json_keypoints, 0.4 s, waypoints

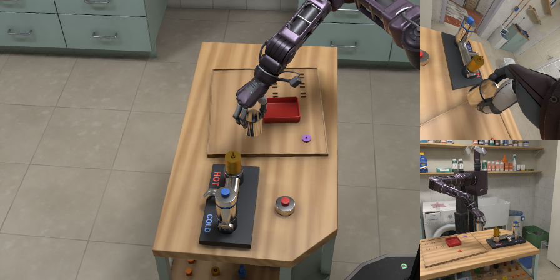R 414 -362 150, 0 0 -100, 98 18 0, 44, tips 13 10 104, 21 66 105, 5 66 105, -8 34 48, -18 35 43. Base. Camera 886 755 1319, -21 -67 -72, -93 35 -6
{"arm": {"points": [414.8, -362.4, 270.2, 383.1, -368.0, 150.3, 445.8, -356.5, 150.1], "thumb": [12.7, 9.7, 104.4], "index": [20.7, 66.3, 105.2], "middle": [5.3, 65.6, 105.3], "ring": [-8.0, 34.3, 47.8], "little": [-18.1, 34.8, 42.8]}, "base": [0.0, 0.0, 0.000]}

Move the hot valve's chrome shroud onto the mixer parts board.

{"arm": {"points": [370.5, -399.2, 198.6, 346.0, -401.2, 78.6, 394.9, -396.2, 78.6], "thumb": [14.7, 33.7, 100.4], "index": [19.2, 54.5, 103.3], "middle": [5.1, 53.2, 101.8], "ring": [-8.9, 35.2, 46.8], "little": [-17.6, 34.2, 43.3]}, "base": [0.0, 0.1, 0.000]}
